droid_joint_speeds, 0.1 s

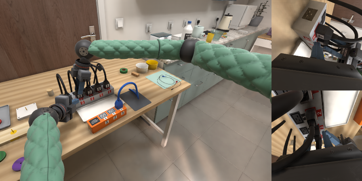R joints 67 72 -67 85 93 -73 -32, 818 -636 94, 25 23 -94, -68 74 0, 36. L joints 69 -21 -78 39 123 -39 -158, 818 -586 62, -7 -93 -36, -2 -36 93, 0. Torso joints 613. Camera 510 -87 511, 2 -81 -59, -100 -6 4

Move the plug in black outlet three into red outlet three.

[0.12, 0.10, 0.12, 0.08, 0.05, -0.24, 0.01, 0.67, 0.00, 0.00, 0.00, 0.00, 0.00, 0.00, 0.00, 1.00, 0.000]
